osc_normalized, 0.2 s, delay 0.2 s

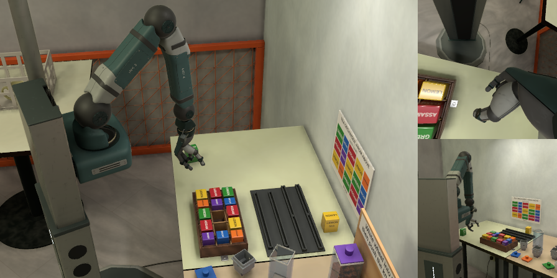R 401 7 110, 41 -46 -78, -48 62 -62, 32, tips 16 14 124, 15 79 126, 6 43 74. Base. Camera -216 -1348 1356, 36 71 -60, 89 -46 -2

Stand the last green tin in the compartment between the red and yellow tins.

[0.067, 0.219, 0.001, 0.231, -0.298, -0.190, 0.33, 0.000, 0.000, 0.000, 0.000, 0.000, 0.000, 0.000, 0.000, 0.000, 0.000, 0.000, 0.000]
